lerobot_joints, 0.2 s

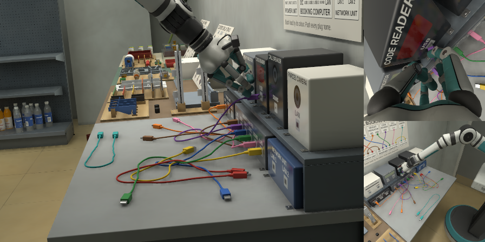R joints -32 56 72 -57 22 -81, 791 358 163, 68 4 -73, -70 35 -63, 43, tips 0 28 100, 23 -8 147, 32 3 152, -17 23 147, -23 -7 147. Torso joints 710. Base. Camera 565 -905 379, 4 97 -23, 100 -6 -7
{"j1.pos": -31.7, "j2.pos": 55.5, "j3.pos": 72.2, "j4.pos": -56.7, "j5.pos": 22.5, "j6.pos": -80.9, "grip.pos": 27, "thumb_x.pos": 0.0, "thumb_y.pos": 28.2, "thumb_z.pos": 99.7, "index_x.pos": 23.1, "index_y.pos": -7.8, "index_z.pos": 146.7, "middle_x.pos": 31.8, "middle_y.pos": 3.1, "middle_z.pos": 152.2, "ring_x.pos": -16.6, "ring_y.pos": 23.1, "ring_z.pos": 146.6, "little_x.pos": -23.2, "little_y.pos": -7.5, "little_z.pos": 146.8, "t1.pos": 710.2, "forward.pos": 0.0, "left.pos": 0.0, "turn_left.pos": 0.0}

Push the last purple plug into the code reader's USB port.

{"j1.pos": -31.0, "j2.pos": 54.6, "j3.pos": 74.0, "j4.pos": -58.1, "j5.pos": 19.9, "j6.pos": -81.5, "grip.pos": 27, "thumb_x.pos": 0.0, "thumb_y.pos": 28.3, "thumb_z.pos": 99.6, "index_x.pos": 22.9, "index_y.pos": -7.3, "index_z.pos": 146.9, "middle_x.pos": 31.3, "middle_y.pos": 0.4, "middle_z.pos": 151.4, "ring_x.pos": -16.6, "ring_y.pos": 23.2, "ring_z.pos": 146.5, "little_x.pos": -23.1, "little_y.pos": -7.5, "little_z.pos": 146.9, "t1.pos": 710.2, "forward.pos": 0.2, "left.pos": 0.0, "turn_left.pos": 0.0}
